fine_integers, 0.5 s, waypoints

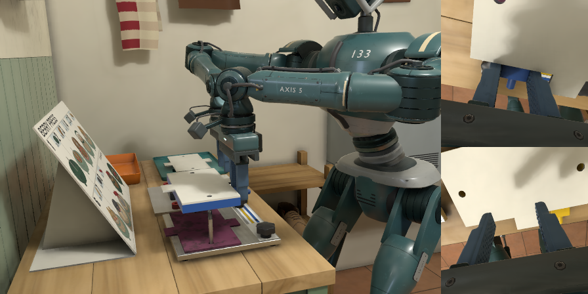R 382 -158 83, -1 1 -100, -32 -95 -1, 47. L 520 94 108, 0 0 -100, -32 -95 1, 29. Base. Camera 977 726 381, -54 -81 -23, -83 56 -4
38167,-15767,8287,-30934,5092,114,4745,51968,9409,10803,30938,-5144,-58,2949,0,0,0

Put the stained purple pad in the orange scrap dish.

48331,1148,8135,-30891,5087,148,4745,58441,27789,11095,30877,-5015,102,0,-13,-9,-5
